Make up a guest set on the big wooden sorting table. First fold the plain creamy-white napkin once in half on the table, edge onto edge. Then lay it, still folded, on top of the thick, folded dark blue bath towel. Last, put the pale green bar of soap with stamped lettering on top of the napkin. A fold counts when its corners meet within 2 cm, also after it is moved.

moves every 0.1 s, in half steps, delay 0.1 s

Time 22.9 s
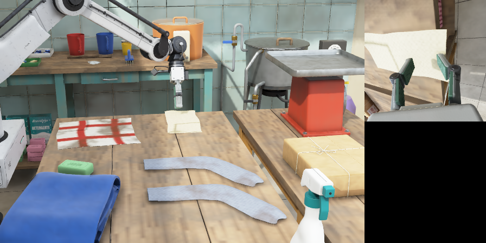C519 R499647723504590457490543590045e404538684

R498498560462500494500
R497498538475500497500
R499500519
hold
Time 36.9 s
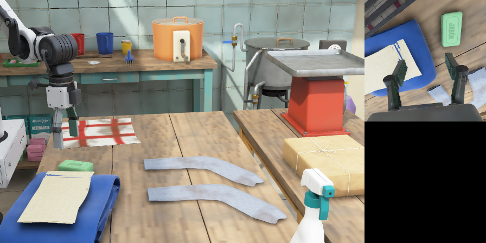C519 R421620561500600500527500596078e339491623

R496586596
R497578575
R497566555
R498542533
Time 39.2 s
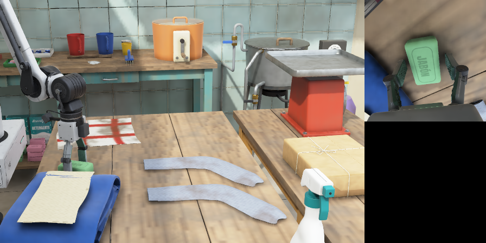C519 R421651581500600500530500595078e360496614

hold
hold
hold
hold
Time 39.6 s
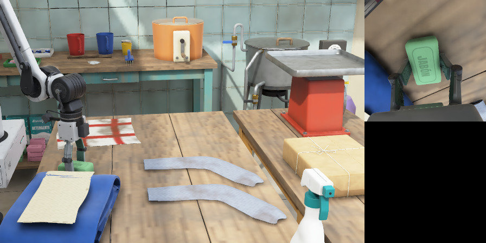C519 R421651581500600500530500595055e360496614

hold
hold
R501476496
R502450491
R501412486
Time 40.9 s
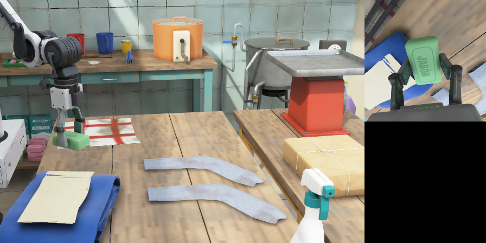C519 R422622567500600501551499586054e339491624

R509496390499586502500
R508498387500586500500
R508498387500584500500
R508500387498584499500
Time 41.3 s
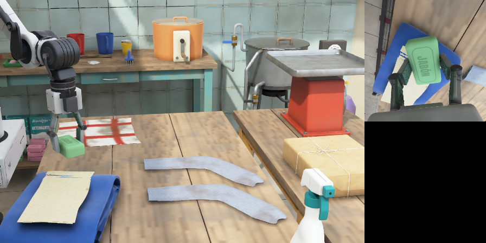C519 R424621550500600500584500555054e345492617

R511502387498584499500
R510508388497578500500
R509516393499566502500
R507524409499546502500
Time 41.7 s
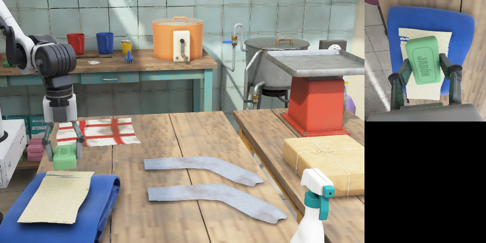C519 R425621532500600500599500513054e351495608

R506528428
R503522455
hold
R500504490
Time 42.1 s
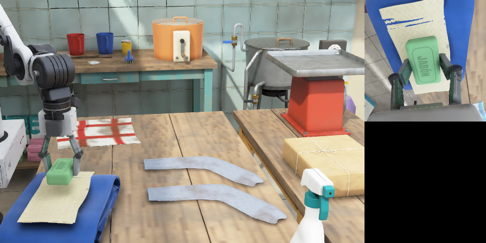C519 R426625520499600500600501493054e357499599

hold
hold
R500500500
R500502500
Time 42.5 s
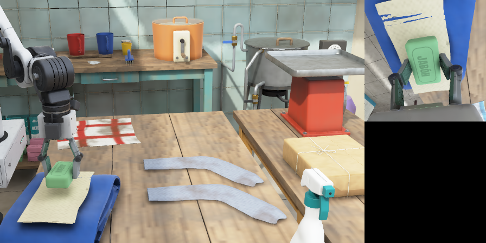C519 R426626519499600500600501493054e358499598

R499512494
R498522489
R497530488
R497530488
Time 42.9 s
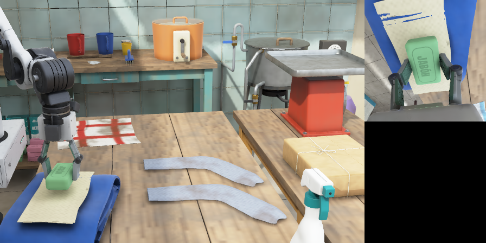C519 R426628518499600500600501493054e358500597

R498528493
R499524494
R498518499
R500510500500500500525
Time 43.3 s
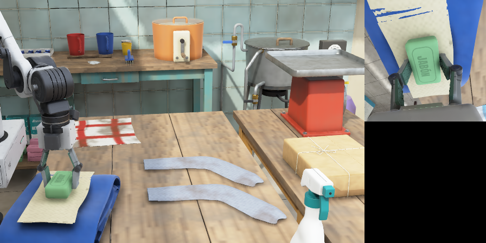C519 R426632516499600500600501493054e360501594

R500504500
hold
hold
hold
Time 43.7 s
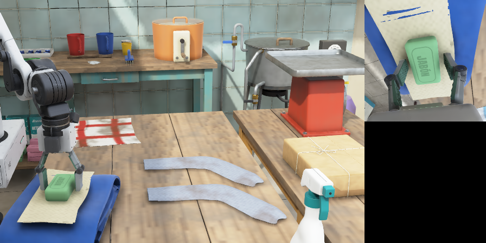C519 R426634516499600500600501493079e361502593

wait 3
R500480500
R500458500
R501424506
R501402513
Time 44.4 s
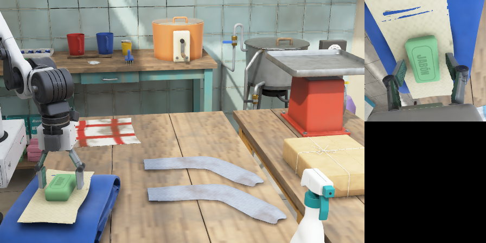C519 R426631516499600500600501493080e360501594

R503386530
R504382545
R503382560
R504382565
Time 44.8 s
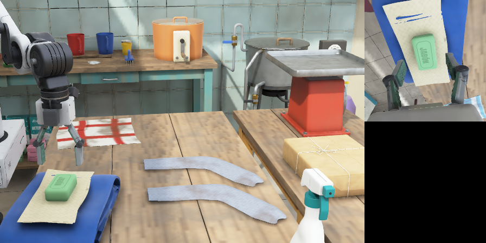C519 R426615520499600500600501493080e353496603

R503386567
R504394565
R504412555
R502432541
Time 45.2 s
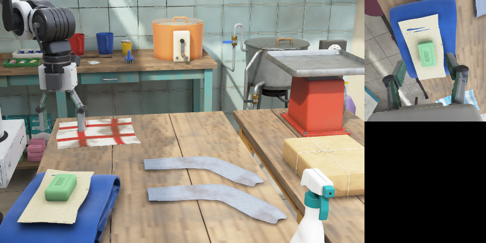C519 R427597530499600500600501493080e345492615

R501458526
hold
hold
hold
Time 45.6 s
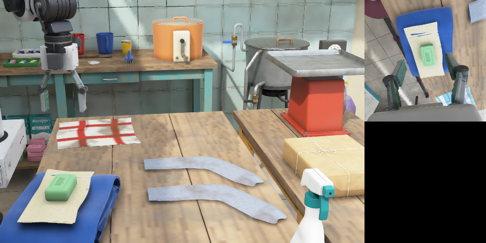C519 R427589535499600500600501493080e340491620

R502500501
hold
hold
hold
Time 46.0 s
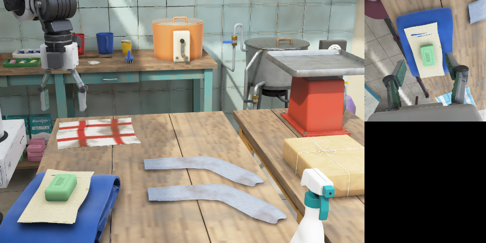C519 R427589535499600500600501493080e340491620

hold
hold
hold
hold
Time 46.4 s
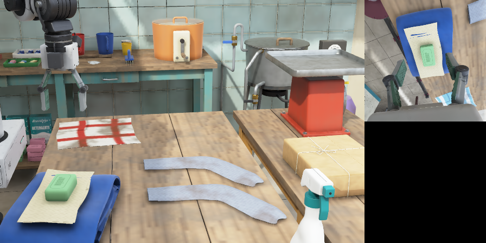C519 R427589535499600500600501493080e340491620

done
